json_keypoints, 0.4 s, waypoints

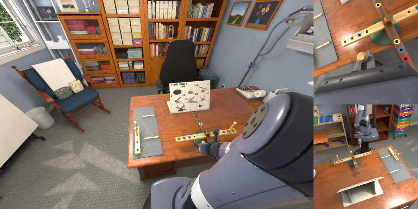R 318 -118 944, 55 2 -84, 2 -100 -1, 11. Base. Camera 23 152 1544, 74 -1 -67, -2 -100 0
{"arm": {"points": [252.7, -120.5, 1044.1, 317.8, -103.0, 943.6, 318.4, -133.6, 943.4]}, "base": [0.0, 0.0, 0.000]}

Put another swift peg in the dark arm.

{"arm": {"points": [225.4, -205.7, 1044.5, 289.8, -218.4, 943.5, 283.0, -237.2, 943.5]}, "base": [-0.2, -0.1, 0.000]}
